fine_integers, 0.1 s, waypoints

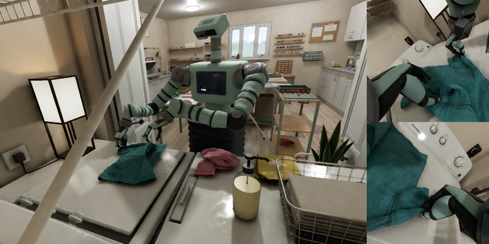R 519 -297 25, -1 0 -100, 100 4 -1, 0, tips 10 30 105, 18 38 104, 5 42 105. L 462 -125 91, 20 -19 -96, -92 30 -25, 40, tips 13 -13 104, 18 -66 105, 3 -66 105. Base. Camera 1013 470 470, -76 -55 -35, -57 82 -6
51859,-29677,2522,-21647,-22630,98,0,972,3003,10550,1792,3824,10419,539,4207,10515,46187,-12528,9099,-17818,24831,-4278,4039,1290,-1272,10439,1805,-6592,10502,346,-6550,10506,0,0,0

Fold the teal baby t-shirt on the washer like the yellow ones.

51783,-29690,2342,-21635,-22618,111,0,1524,5818,9350,1547,2524,9753,453,3427,10148,47099,-7965,9686,-19584,23485,-1773,4039,1274,-1243,10388,1785,-6654,10511,302,-6556,10494,17,34,-8
